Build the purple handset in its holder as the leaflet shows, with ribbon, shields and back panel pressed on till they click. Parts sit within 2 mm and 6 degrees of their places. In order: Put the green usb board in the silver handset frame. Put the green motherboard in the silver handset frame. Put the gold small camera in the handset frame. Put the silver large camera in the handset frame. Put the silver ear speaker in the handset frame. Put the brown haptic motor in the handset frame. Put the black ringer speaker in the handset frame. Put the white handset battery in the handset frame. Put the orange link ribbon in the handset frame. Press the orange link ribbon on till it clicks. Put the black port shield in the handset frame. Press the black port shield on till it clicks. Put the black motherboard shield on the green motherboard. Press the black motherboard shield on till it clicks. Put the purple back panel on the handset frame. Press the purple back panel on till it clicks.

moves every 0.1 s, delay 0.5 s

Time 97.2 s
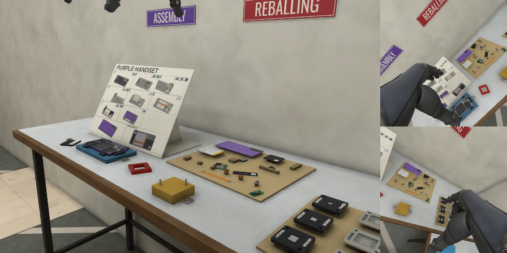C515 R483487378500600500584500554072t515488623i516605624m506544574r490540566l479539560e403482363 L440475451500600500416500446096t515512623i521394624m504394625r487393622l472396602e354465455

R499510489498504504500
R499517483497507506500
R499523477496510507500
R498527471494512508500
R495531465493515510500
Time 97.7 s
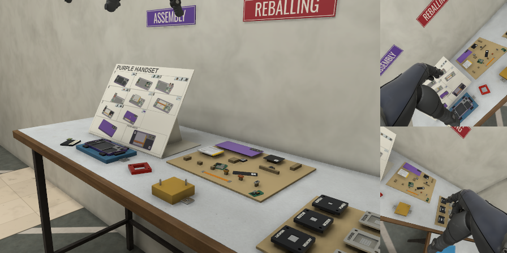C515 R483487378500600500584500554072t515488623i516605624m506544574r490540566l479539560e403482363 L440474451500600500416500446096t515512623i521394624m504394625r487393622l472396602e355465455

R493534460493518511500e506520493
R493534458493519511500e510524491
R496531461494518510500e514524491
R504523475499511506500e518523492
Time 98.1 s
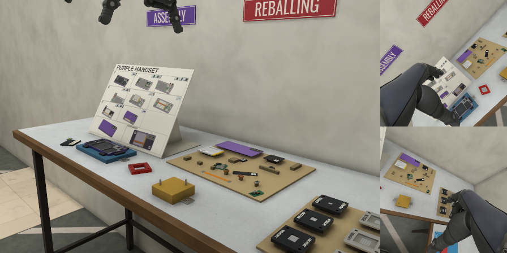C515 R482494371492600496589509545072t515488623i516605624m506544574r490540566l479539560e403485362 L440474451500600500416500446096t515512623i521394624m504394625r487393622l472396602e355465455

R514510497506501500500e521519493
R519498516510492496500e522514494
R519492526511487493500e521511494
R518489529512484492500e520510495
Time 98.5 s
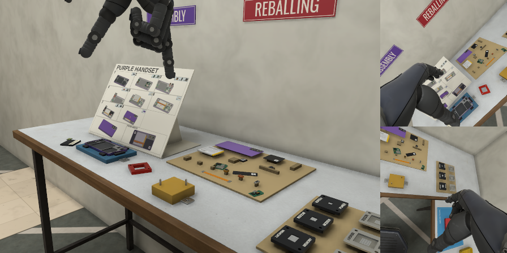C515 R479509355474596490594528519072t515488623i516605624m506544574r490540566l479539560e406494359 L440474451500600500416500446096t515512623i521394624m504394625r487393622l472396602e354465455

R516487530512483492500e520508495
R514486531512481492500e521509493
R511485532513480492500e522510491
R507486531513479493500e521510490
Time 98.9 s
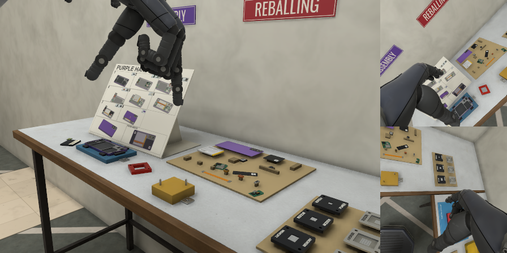C515 R484514352471596497594529517072t515488623i516605624m506544574r490540566l479539560e414503356 L440474451500600500416500446096t515512623i521394624m504394625r487393622l472396602e354465455

R503486530512479493500e521510489
R499487528512478493500e521511488
R495488525512477494500e521511487
R493490521512478496500e520510485
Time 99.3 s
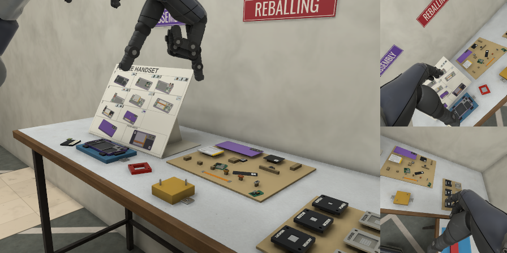C515 R492509366482598507589513544072t515488623i516605624m506544574r490540566l479539560e423507353 L440474451500600500416500446096t515512623i521394624m504394625r487393622l472396602e354465455

R494493513512481498500e521511481
R500495499512486499500e522515475
R510498479513495502500e523520467
R518501460513506505500e519523460
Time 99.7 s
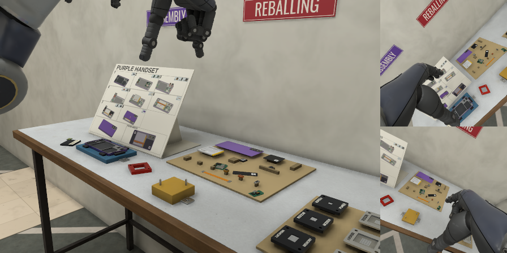C515 R494504381488597519570495571072t515488623i516605624m506544574r490540566l479539560e432511349 L440474451500600500416500446096t515512623i521394624m504394625r487393622l472396602e354465455

R521504448511512506500e513523457
R518508445507513504500e507520457
R515515444501512501500e502518459
R513523445495511499500e498516461
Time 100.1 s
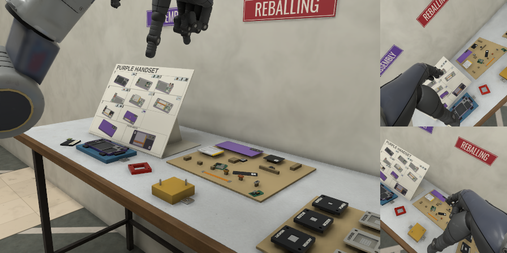C515 R492501387485594531547479586072t515488623i516605624m506544574r490540566l479539560e442517340 L440474451500600500416500446096t515512623i521394624m504394625r487393622l472396602e354465455

R510528446491509498500e494514464
R505529447489508498500e490512468
R501529449488508499500e487510471
R497527452489507500500e484508475
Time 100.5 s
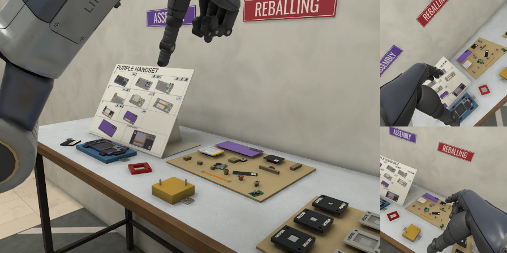C515 R500502367484587547560471574072t515488623i516605624m506544574r490540566l479539560e448526322 L441474451500600500416500446096t515512623i521394624m504394625r487393622l472396602e354465455

R493524457491506501500e482507479
R490522461492505502500e481506482
R488520465493505502500e481505486
R487518470494505502500e481505490
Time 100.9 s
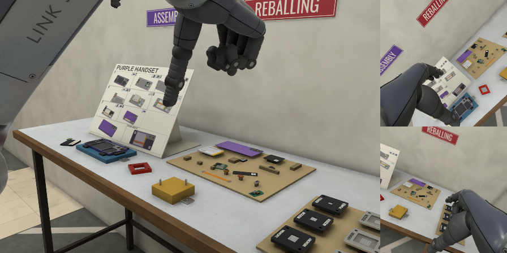C515 R505514343493592539570477567072t515488623i516605624m506544574r490540566l479539560e444533306 L440474451500600500416500446096t515512623i521394624m504394625r487393622l472396602e354465455

R487515474495504502500e483504492
R487513477495503502500e484502494
R487511481496503502500e485501497
R488510484497503502500e486501499
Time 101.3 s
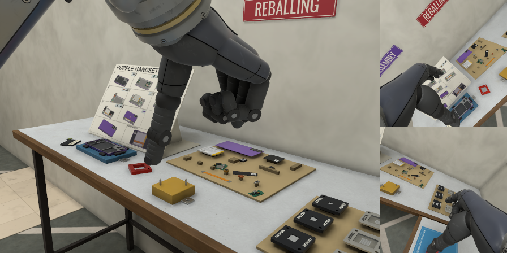C515 R503525324495596526577487563072t515488623i516605624m506544574r490540566l479539560e436536296 L440474451500600500416500446096t515512623i521394624m504394625r487393622l472396602e354465455

R489508487498502502500e488501499
R490506489499502502500
R491505491499502501500
R493504493499501501500
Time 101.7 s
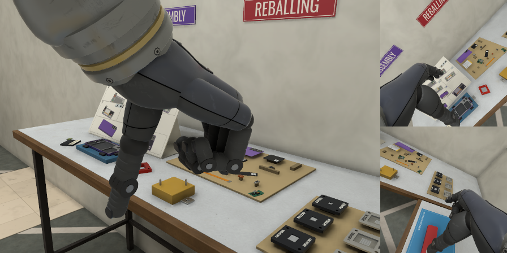C515 R497533312494598518581494558072t515488623i516605624m506544574r490540566l479539560e428538292 L440474451500600500416500446096t515512623i521394624m504394625r487393622l472396602e354465455

R495503495
hold
hold
R499500499500501500500
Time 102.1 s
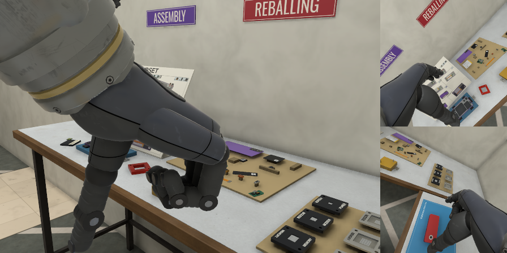C515 R492536306491598516583499555072t515488623i516605624m506544574r490540566l479539560e422538292 L440474451500600500416500446096t515512623i521394624m504394625r487393622l472396602e354465455

hold
R499499499500500500500 B501501501
B504505505
B510511513
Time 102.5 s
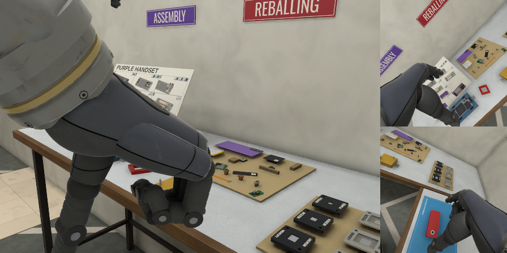C515 R490538304491598515584500555072t515488623i516605624m506544574r490540566l479539560e420539292 L440474451500600500416500446096t515512623i521394624m504394625r487393622l472396602e354465455

B517519521
B524526529
B529533536
B533539542
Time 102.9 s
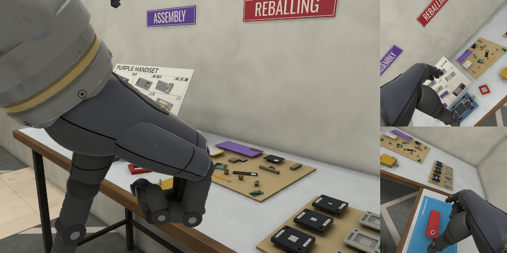C515 R490538304491598515584500554072t515488623i516605624m506544574r490540566l479539560e419539293 L440474451500600500416500446096t515512623i521394624m504394625r487393622l472396602e354465455

B537543547
B540547551
B541550554
B542551556
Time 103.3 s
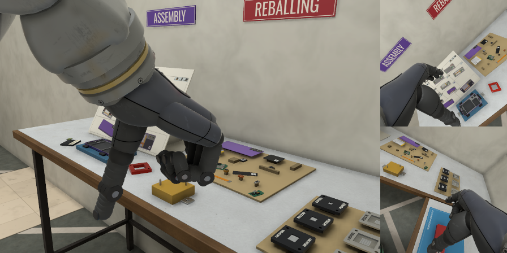C515 R493538325489598514580500560072t515488623i516605624m506544574r490540566l479539560e423539306 L433474467500600500420500440096t515512623i521394624m504394625r487393622l472396602e348465464

B543551556
B543551556
B542550554
B539547551
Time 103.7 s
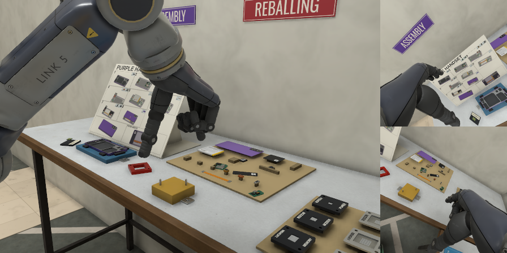C515 R495538368487598512570500571072t515488623i516605624m506544574r490540566l479539560e428539337 L414474500500600500430500429096t515512623i521394624m504394625r487393622l472396602e332465483

B536542546
R500500497 B532537541
B527531535
B522525528
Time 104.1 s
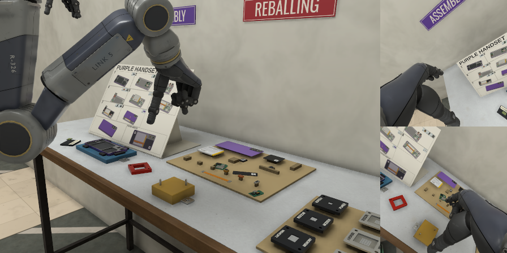C515 R488538418486598510557500582072t515488623i516605624m506544574r490540566l479539560e428539375 L386474534500600500443500418096t515512623i521394624m504394625r487393622l472396602e308465503

B516518520
B510511512
hold
hold
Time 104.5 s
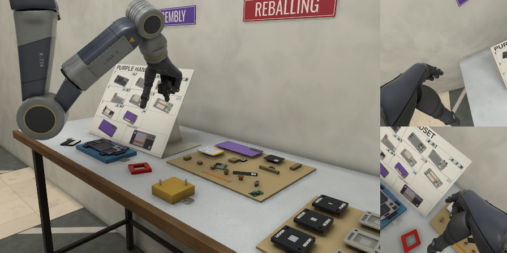C515 R477538457485599507545500589072t515488623i516605624m506544574r490540566l479539560e423539407 L359475558500600500455500411096t515512623i521394624m504394625r487393622l472396602e285465516

R503501496t500501500i500499500 B500500500
R510503490500503500500t500509501i499491501
R519506483500506500500t500511501i500489501
R528510475500508500500t500514500i500485497
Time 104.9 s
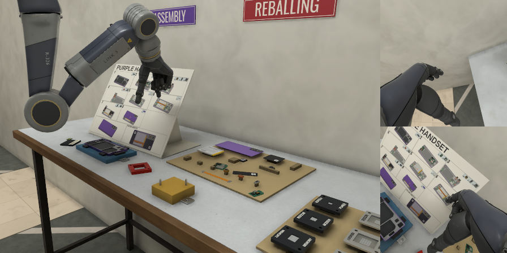C515 R471538471484599507540500592072t515488623i516605624m506544574r490540566l479539560e419539422 L348475566500600500460500409096t515512623i521394624m504394625r487393622l472396602e275465521

R534512469500509500500t500512494i500486490
R536512466500510500500t500513487i501485483
R536512465500510500500t501512484i501489486
R536512466500510499500t501511487i500497492
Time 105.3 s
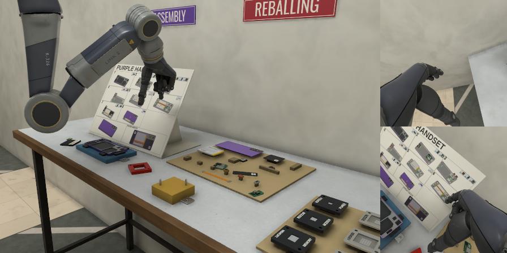C515 R474539468484598507543500590064t515493624i515600625m506544574r490540566l479539560e419538422 L349474565500600500460500408096t515512623i521394624m504394625r487393622l472396602e274465521

R536512467499510499500t500506493i500497498
R535512467499510500500t499502498i500498499l500500499
R535512467500510500500t500508498i501490497m500500497r500501498l500500498
R535513466500510500500t500503500i500498500m500500499r500501500l500500499
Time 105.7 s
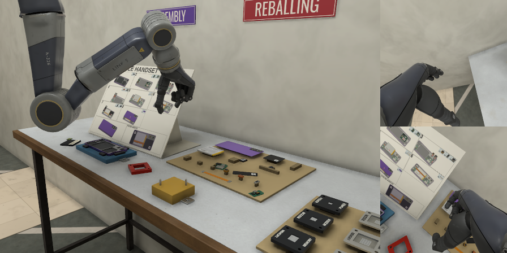C515 R489544455485598510555500584037t515510616i516579612m506544574r490540566l479539560e423538424 L348474565500600500460500408096t515512623i521394624m504394625r487393622l472396602e274465522

R536513466500510499500t501500500i500501501m500500501
R535512467500510499500m500500502r500500501l500500501
R535511468499510499500t500497500
R535512467499510499500i500501500
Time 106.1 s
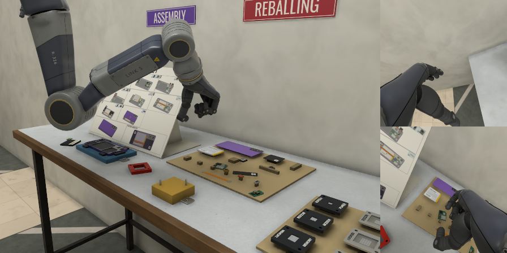C515 R505550441486598512567500574027t516518607i516575607m506544574r490540566l479539560e431537425 L348474565500600500460500408096t515512623i521394624m504394625r487393622l472396602e274465522

R533511468500510500500
R529510472500509500500
R524508478499507499500
R513504488499504499500
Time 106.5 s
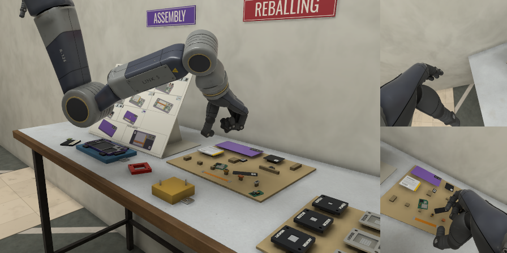C515 R521555426488598514577500563025t517519606i517574608m506544574r490541566l479539559e441535424 L349474565500600500460500408096t515512623i521394624m504394625r487393622l472396602e274465521

hold
R499499499
hold
R500500499t500501500
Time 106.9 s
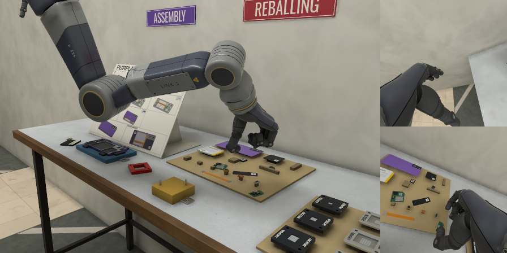C515 R533560415490598515585501553026t516519606i516575608m506544574r490540566l478539560e452531421 L349474565500600500460500408096t515512623i521394624m504394625r487393622l472396602e274465522

R503507498t500502500i500497499m500500499r500500499
R506514497t500501500i500499500m501500500r500499500
R506521497t500503499i500496499m500500499r500500499l500500499
R503526497t501500500i500501500m500500501r500500501l501500500
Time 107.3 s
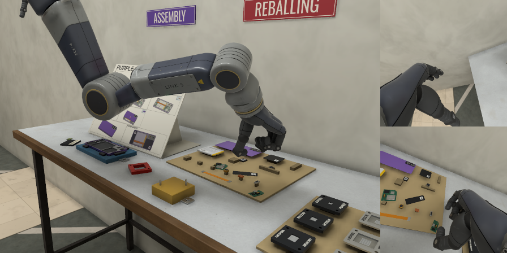C515 R537561411491598515586500550026t516519606i516575608m506544574r490540566l478539560e455529420 L349474565500600500460500408096t515512623i521394624m504394625r487393622l472396602e274465522

R501525498
R500521499500500499500t500499501i500502501
R500514499
R499508499m500500499
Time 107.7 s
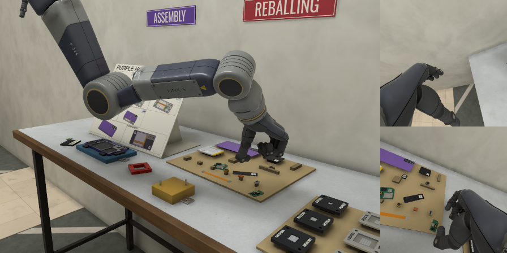C515 R539565411491598515586500550024t516520606i517573607m506544574r490540566l478539560e455529420 L349474565500600500460500408096t515512623i521394624m504394625r487393622l472396602e274465522

hold
hold
hold
hold
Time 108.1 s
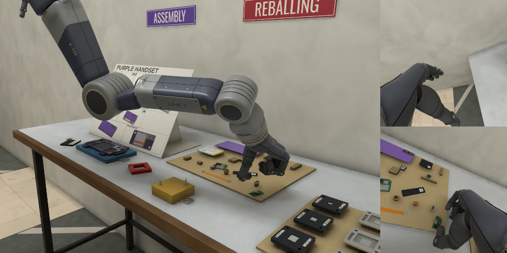C515 R540576410491598515586500551024t517520606i517574607m506544575r490540566l479539560e455529419 L349474565500600500460500408096t515512623i521394624m504394625r487393622l472396602e274465522

hold
R499499499
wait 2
R500508499
R500516500500499500500
R500517500
R500513499
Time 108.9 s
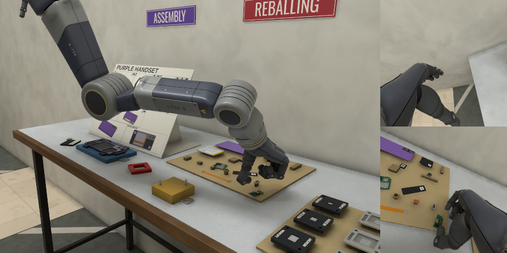C515 R540577410491599515586500550024t516520607i517574608m506544574r490540566l479539560e454529419 L349474565500600500460500408096t515512623i521394624m504394625r487393622l472396602e274465522

R500509499
R500505499
R499503499
R499502500
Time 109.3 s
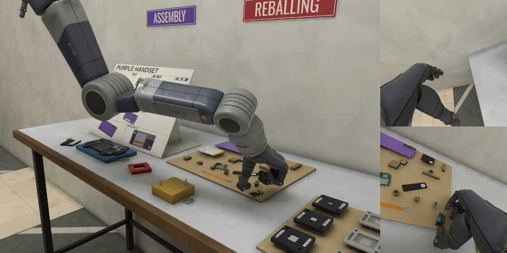C515 R540581410491598515586500551024t516520607i517574608m506544574r490540566l479539560e455529419 L349474565500600500460500408096t515512623i521394624m504394625r487393622l472396602e274465522

R499502500
hold
hold
R499500500
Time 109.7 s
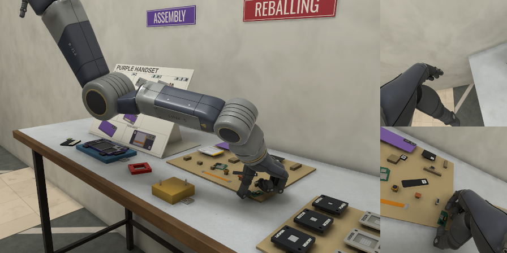C515 R540585410491599515586500551024t516520607i517574608m506544574r490540566l479539560e455529419 L349474565500600500460500408096t515512623i521394624m504394625r487393622l472396602e274465522

R499499500
R499498500t500499500
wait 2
Rt500504500i500496500
Ri500495500
Ri500495500
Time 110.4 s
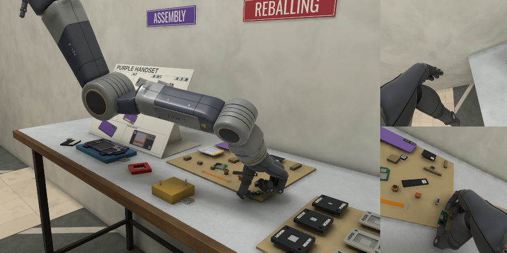C515 R540585410491599515586500551024t516520606i517574608m506544574r490540566l479539560e455529419 L349474565500600500460500408096t515512623i521394624m504394625r487393622l472396602e274465522

Rt501502500i501495500
Rt501503500i501495500
Ri501495500
Rt500503500i500495500
Rt500503500i500495500
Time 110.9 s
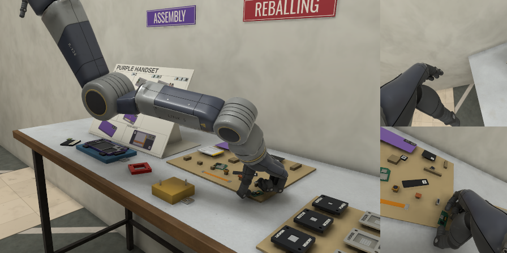C515 R540585410491599515586500551021t516522606i517571608m506544574r490540566l479539560e455529419 L349474565500600500460500408096t515512623i521394624m504394625r487393622l472396602e274465522

Rt500503500i500495500
Rt501504500i501495500
Rt501504500i501495500
Rt500504500i501495500
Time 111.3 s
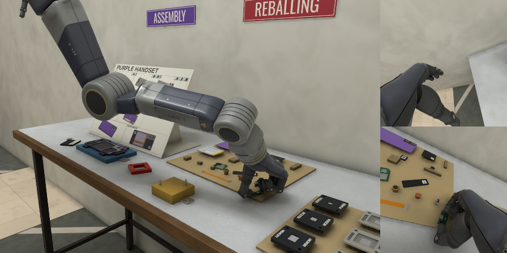C515 R540585410491599515586500551015t517525607i518566608m506544574r490540566l479539560e455529419 L349474565500600500460500408096t515512623i521394624m504394625r487393622l472396602e274465522

Rt499501499i500498499r500500499
Rt500503497i501496496m500500498r500500497l500500498
Rt500504497i501495496m500500497
Rt501505497i501493496m500500497r500500497l500500497
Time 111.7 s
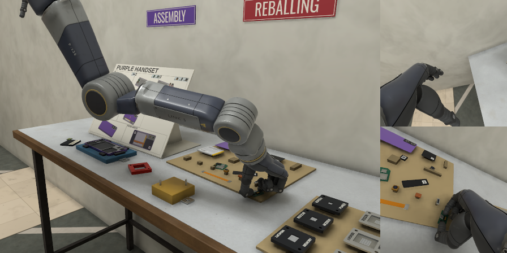C515 R540585410491599515586500551008t517529607i518560608m506544574r490540566l479539560e455529419 L349474565500600500460500408096t515512623i521394624m504394625r487393622l472396602e274465522

R499498499t500505498i501493497m500500497r500500497
R499495499m500500497r500500497l501500498
R500492499m500500497r500500497l501501498
R500490500
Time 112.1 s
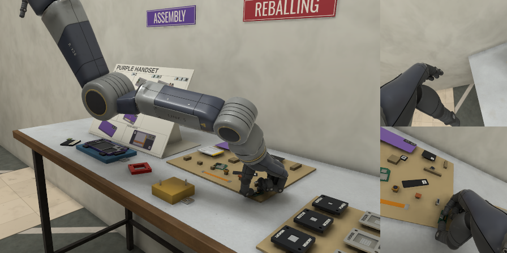C515 R540585410491599515586500551007t518530607i519560608m506544573r490540565l479539559e455529419 L349474565500600500460500408096t515512623i521394624m504394625r487393622l472396602e274465522

R500489500m500500497r500500497l500500498
R499489499
R499489499m500500497r500501497l500500498
hold
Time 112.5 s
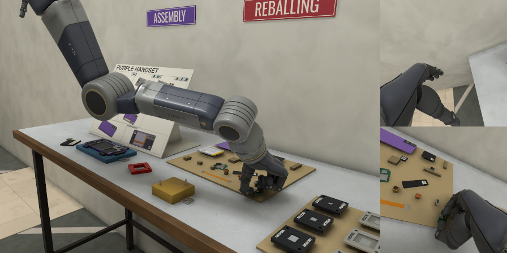C515 R540584410491599515586500551006t518531607i518560609m506544569r490540562l479539556e455529419 L349474565500600500460500408096t515512623i521394624m504394625r487393622l472396602e274465522

Rm500501498l500501498
hold
R500499499m500501498r499501499l500501499
hold
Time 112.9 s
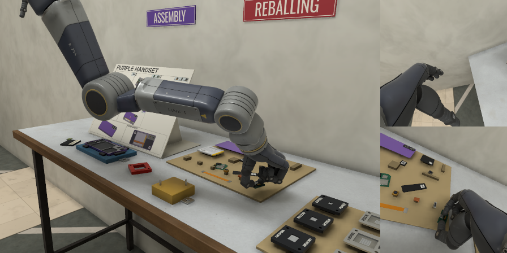C515 R540580410491599515586500551006t518531607i519560609m506544566r490540559l479540554e455529419 L349474565500600500460500408096t515512623i521394624m504394625r487393622l472396602e274465522

hold
Rr500502499
Re504498506
Re507496511
Re508496512
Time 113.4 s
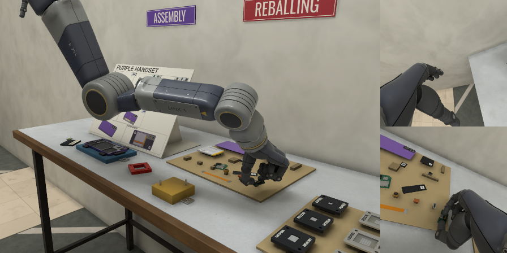C515 R540578410491599515586500551007t518531607i519560609m506545563r490541557l478541551e455529419 L349474565500600500460500408096t515512623i521394624m504394625r487393622l472396602e274465522

Re508495512
Re509495513
Re508494512
R494491503500499500500
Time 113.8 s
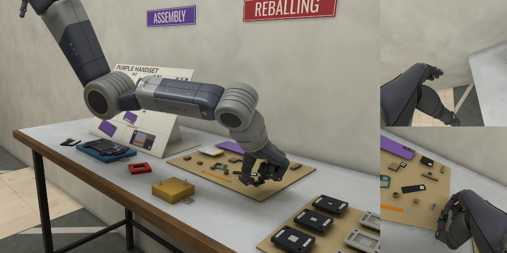C515 R540578410491598515586500551007t518531607i519560609m506545562r490543556l478541551e456529420 L349474565500600500460500408096t515512623i521394624m504394625r487393622l472396602e274465522

R485479509499499500500
R474477516498498500500
R464481523498497500500
R458489527498497500500
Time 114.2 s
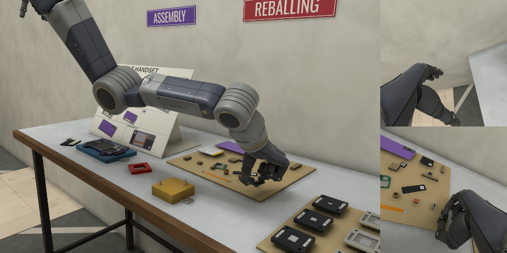C515 R540578410491598515586500551007t518531607i519560609m506545562r490543556l478541551e459527426 L349474565500600500460500408096t515512623i521394624m504394625r487393622l472396602e274465522

R456496528498497500500
R456499528498497500500
R456500528498497500500
R456500528498497500500
